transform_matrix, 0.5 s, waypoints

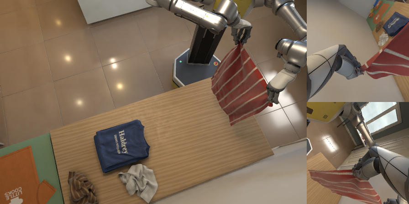R 485 -28 1481, 39 17 -90, -48 88 -4, 0, tips 17 41 135, 27 51 135, 7 53 137, -11 51 132. L 791 108 1482, 45 21 -87, -60 79 -12, 0, tips 17 -40 134, 23 -54 135, 6 -47 133, -11 -51 131. Base. Camera 1183 -419 2459, -33 -2 -94, -7 100 0
right matrix: -0.788 -0.478 0.389 0.485 -0.447 0.878 0.173 -0.028 -0.424 -0.038 -0.905 1.481; gripper: 0.000; thumb: 0.017 0.041 0.135; index: 0.027 0.051 0.135; middle: 0.007 0.053 0.137; ring: -0.011 0.051 0.132
left matrix: -0.661 -0.598 0.454 0.791 -0.574 0.792 0.207 0.108 -0.483 -0.124 -0.867 1.482; gripper: 0.000; thumb: 0.017 -0.040 0.134; index: 0.023 -0.054 0.135; middle: 0.006 -0.047 0.133; ring: -0.011 -0.051 0.131
base: 0.000 0.000 0.000

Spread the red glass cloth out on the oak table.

right matrix: -0.788 -0.477 0.389 0.469 -0.447 0.878 0.173 0.010 -0.424 -0.038 -0.905 1.481; thumb: 0.020 0.067 0.126; index: 0.022 0.040 0.130; middle: 0.006 0.045 0.132; ring: -0.011 0.052 0.131
left matrix: -0.660 -0.598 0.454 0.774 -0.574 0.792 0.207 0.144 -0.484 -0.124 -0.866 1.482; thumb: 0.019 -0.061 0.126; index: 0.021 -0.040 0.130; middle: 0.006 -0.045 0.132; ring: -0.011 -0.052 0.131
